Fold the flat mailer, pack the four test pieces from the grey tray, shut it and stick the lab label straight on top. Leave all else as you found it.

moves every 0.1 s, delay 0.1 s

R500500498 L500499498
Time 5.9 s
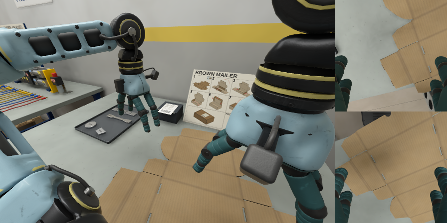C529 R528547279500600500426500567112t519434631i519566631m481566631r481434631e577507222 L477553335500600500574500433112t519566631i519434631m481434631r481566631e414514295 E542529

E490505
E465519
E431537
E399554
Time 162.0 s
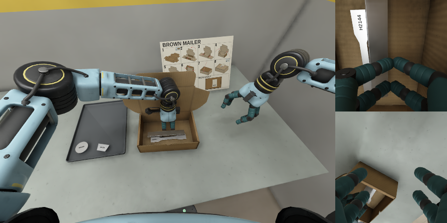C552 R565602328474597502555517418062t519461631i519539631m481539631r481460631e620541263 L499635332499600499492501600000t519509627i519496625m481493626r481505626e434551303 E500552

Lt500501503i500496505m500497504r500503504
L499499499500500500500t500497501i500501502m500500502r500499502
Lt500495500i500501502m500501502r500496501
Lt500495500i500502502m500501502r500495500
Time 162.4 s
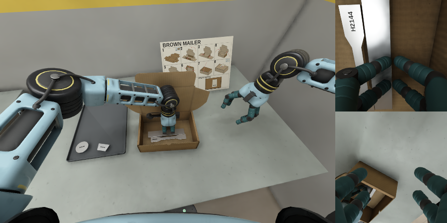C552 R565602329474597503555517418062t519461631i519539631m481539631r481460631e620541264 L500640332499600500492500600001t519510631i519493630m481493629r481509631e436555304 E500552

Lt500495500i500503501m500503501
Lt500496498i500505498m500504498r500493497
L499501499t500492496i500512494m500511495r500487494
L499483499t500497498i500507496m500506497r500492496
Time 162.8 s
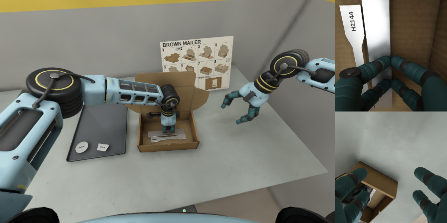C552 R565602329474597502555517418062t519461631i519539631m481539631r481460631e620541263 L500640332499600499492501600000t519506632i519493632m481493631r481506632e436554304 E500552

L498457499t500509500i500493499m500493499r500507499
L487442494t500521500i500479500m500480500r500521500
L471442487500501500500t500521500i500477500m500478500r500523500
L451458478500503500500
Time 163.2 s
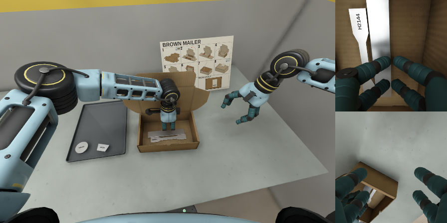C552 R565602329474597502555517418062t519461631i519539631m481539631r481460631e620541263 L499633332499600500492500600002t519510631i519492630m481491630r481508631e433549303 E500552

L435476472500504500500i500491500
L425490468499504500500m500497500
L421496466499504500500
L420499464499504501500e429495456
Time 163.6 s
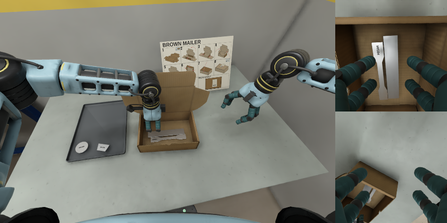C552 R565602329474596502555517418062t519461631i519539631m481539631r481460631e620541263 L485621326500600501495499600040t519528631i519472631m481472631r481528631e414542298 E500552

L421499464499504501500e433498449
L421500463499504501500
L421500463499504501500
L421500463499504500500
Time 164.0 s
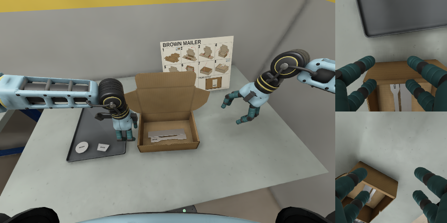C552 R565602329474596502555517418062t519461631i519539631m481539631r481460631e621541263 L460620315500600501499499600041t519529631i519471631m481471631r481529631e392541282 E500552

L421500464499504500500
L421501464499504501500
L421501464499505501500
L432501474499505501500
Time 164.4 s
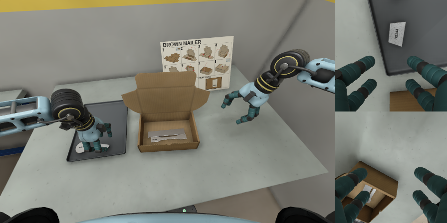C552 R565602329474596502555517418062t519461631i519539631m481539631r481460631e621541263 L433620304501600501504499600041t519529631i519471631m481471631r481529631e375548255 E500552

L449501489499505501500
L480502513499505502500
L511502535499505502500
L525501538
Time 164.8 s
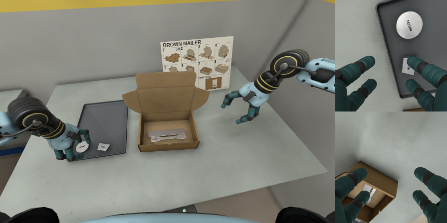C552 R565602329474597502555517418062t519461631i519539631m481539631r481460631e621541264 L415620299501600501509499600041t519529631i519471631m481471631r481529631e372556236 E500552

L522500527
hold
hold
L501499498
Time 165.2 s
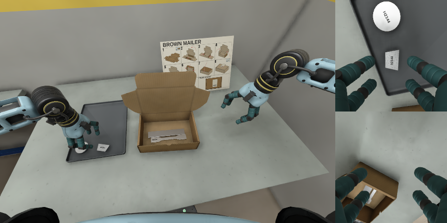C552 R565602329474597502555517418062t519461631i519539631m481539631r481460631e620541263 L421621308499600500513501599041t519529631i519471631m481471631r481529631e373550250 E500552

hold
L500501500
L499513500
L497530498500501499500
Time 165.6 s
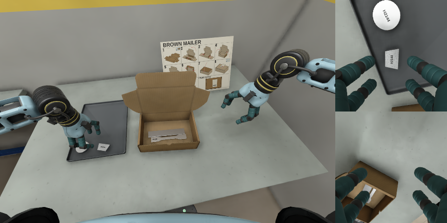C552 R565602329474597502555517418062t519461631i519539631m481539631r481460631e621541264 L422621309500600500513500599041t519529631i519471631m481471631r481529631e374550251 E500552

L496544497
L497550497
L498547498
L499540498
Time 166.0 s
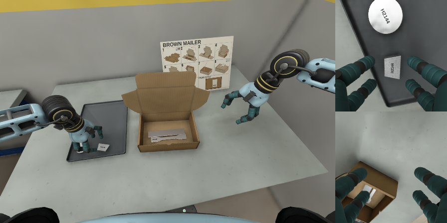C552 R565602329474597502555517418062t519461631i519539631m481539631r481460631e621541263 L421632309500600500513500599041t519529631i519471631m481471631r481529631e374552253 E500552

L500528498
hold
hold
hold
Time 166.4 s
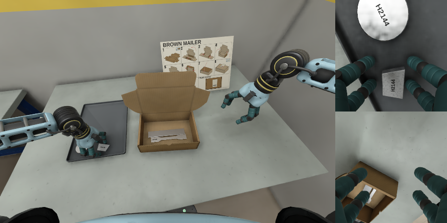C552 R565602329474597502555517418062t519461631i519539631m481539631r481460631e621541263 L421642308500600500514500599041t519528631i519471631m481471631r481529631e375553256 E500552

hold
Lt500498501i500502501m500501501r500498501
Lt500496500i500504500m500504500r500495500
Lt500495500
Lt500495500i500505500m500505500r500495500
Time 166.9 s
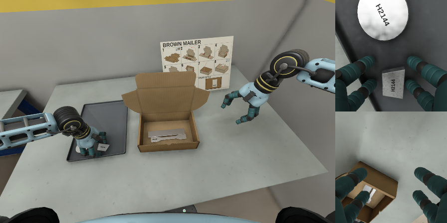C552 R565602329474597502555517418062t519461631i519539631m481539631r481460631e620541264 L420642309500600500514500599040t519528631i519471631m481472631r481528631e375553257 E500552

Lt500495500m500505500r500495500
Lt500495500i500504500r500495500
Lt500495500i500505500m500505500r500495500
Lt500495500m500505500r500495500
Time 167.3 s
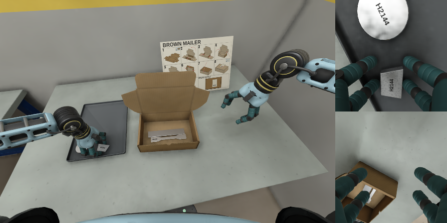C552 R565602329474597502555517418062t519461631i519539631m481539631r481460631e620541264 L420642309500600500514500599032t519522631i519474631m481476631r481524631e375553257 E500552

Lt500495500m500501500r500499500
Lt500495500i500505500m500499500
Lt500495500
Lt500495500i500504500
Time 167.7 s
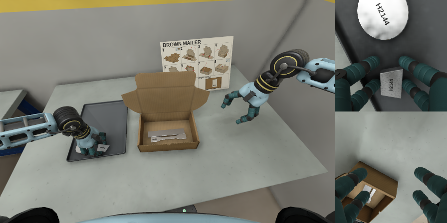C552 R565602329474597502555517418062t519461631i519539631m481539631r481460631e620541264 L421642309501600500514499599023t519517631i519478631m481477631r481523631e375553257 E500552

Lt500495500i500504500
Lt500495500i500504500
Lt500495500i500504500
Lt500495500i500501500
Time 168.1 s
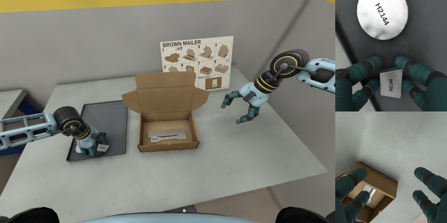C552 R565602329474597502555517418062t519461631i519539631m481539631r481460631e620541264 L421642309500600501514499599014t519512631i519481631m481477631r481523631e375553257 E500552

Lt500495500i500499500
Lt500495500
Lt500498499i500506499m500506499r500493499
Lt500495497i500513496m500514497r500486496
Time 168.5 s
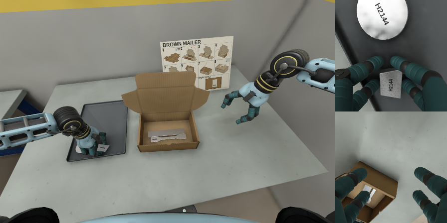C552 R565602329474597502555517418062t519461631i519539631m481539631r481460631e620541264 L421642309500600501514499599007t519506631i519482631m481476631r481523631e375553256 E500552

Lt500491494i500520492m500521493r500479492
Li500515493
Lt500494496i500511495m500519493r500481493
Lt500494497
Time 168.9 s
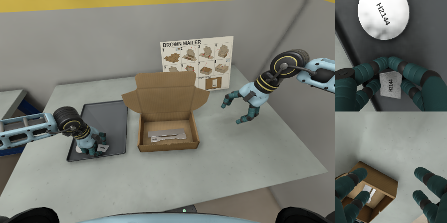C552 R565602329474597502555517418062t519461631i519539631m481539631r481460631e620541264 L421642308501600500514500599000t519502628i519491628m481478630r481521631e375553256 E500552

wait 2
L500500499500500500500
Lt500495497i500510495
hold
Li500509495
Lt500496497
Lt500501500i500500499m500510497r500490497
Lt500505502i500493502m500503499r500496499
hold
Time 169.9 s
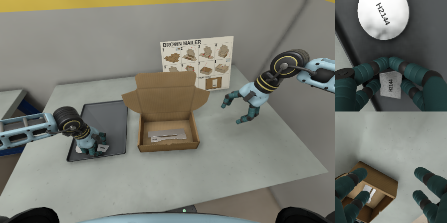C552 R565602329474597502555517418062t519461631i519539631m481539631r481460631e621541263 L421642308501600500514500599000t519503628i519491628m481478630r481521631e375553256 E500552

Lr500496499
Lt500496498i500506498m500512497r500488497
Lt500491496i500514494m500519494r500481494
L499501499t500491495i500515493m500520493r500481493
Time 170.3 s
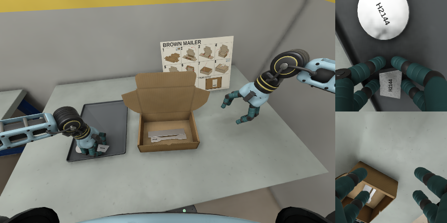C552 R565602329474597502555517418062t519461631i519539631m481539631r481460631e621541263 L421642308501600500514500599004t519507629i519486629m481477631r481521631e375553256 E500552

L499502499500499501500t500494497i500510495
R501499498 L498502498t500500501i500501500m500510497r500490497
Lt500505502i500494502m500504499r500497499
hold
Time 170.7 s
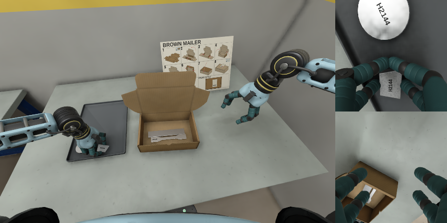C552 R565602329474597502555517418062t519461631i519539631m481539631r481460631e620541263 L421642308501600500513500599000t519503628i519491627m481478630r481521631e375553256 E500552

R499500499 Lt500503501
Lt500496498i500504498m500511497r500489497
Lt500491496i500513495m500518494r500482494
Lt500491495i500514494m500519493r500480493
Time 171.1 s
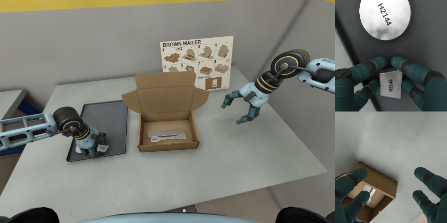C552 R565602329474597502555517418062t519461631i519539631m481539631r481460631e621541263 L420642308500600500513500599004t519507629i519487629m481478630r481522630e375553256 E500552

Lt500494498i500510496m500519494
Lt500500501i500501501m500510498r500490498
Lt500504502i500494502m500503499r500496499
Lm500503500
Li500497501m500505499r500495499
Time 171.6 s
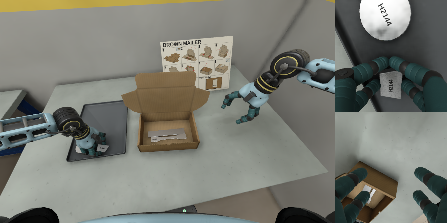C552 R565602329474597502555517418062t519461631i519539631m481539631r481460631e621541263 L420642308500600500513500599000t519504629i519490629m481478630r481521630e375553256 E500552

Lt500496498i500506498m500513497r500488497
Lt500490496i500514494m500520494r500481494
Lr500481493
Lt500495497i500509496m500518494r500482494
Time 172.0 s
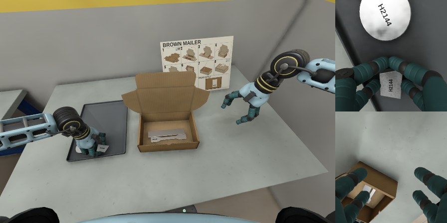C552 R565602329474597502555517418062t519461631i519539631m481539631r481460631e621541263 L420642308500600500513500599000t519503628i519491628m481478630r481521630e375553256 E500552

Lt500502500i500499500m500508498r500492498
Lt500505502i500495502m500503500r500496500
hold
Lt500501501i500499501m500506499r500494499
Lt500494498i500508497m500514496r500486496
Lt500490495i500514494m500520493r500480493
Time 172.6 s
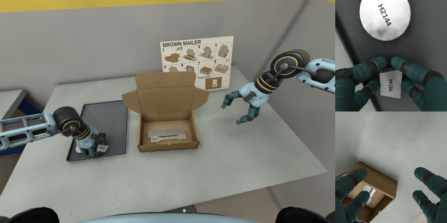C552 R565602329474597502555517418062t519461631i519539631m481539631r481460631e621541263 L420642308500600500513500599003t519507630i519487629m481478631r481522631e375553256 E500552

L499499499
L499493499t500496498i500507497m500516495r500484495
L500476499t500503501i500497501m500505499r500494498
L501455499t500504502i500494502m500503499r500496499
